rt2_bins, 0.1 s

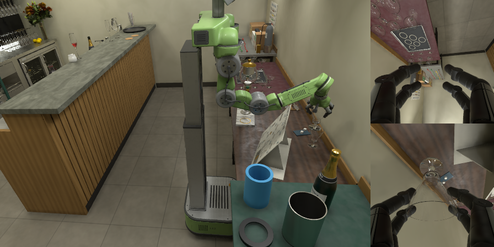R 589 -74 313, 25 44 -87, -87 49 0, 55, tips 19 -36 146, 18 34 146, -18 39 146, -18 -40 147. L 59 820 527, 16 69 -71, -97 23 0, 42, tips 18 29 147, 18 -29 147, -18 -28 146, -18 28 146. Base. Camera 53 -1322 1022, -15 83 -53, 99 13 -7

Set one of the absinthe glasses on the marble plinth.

0 125 136 143 129 127 141 174 128 128 128 128 128 128 128 128 128 128 128 128 128 128 128 128 128 128 170 128 128 128 128 128 128 128 128 128 128 128 128 128 128 128
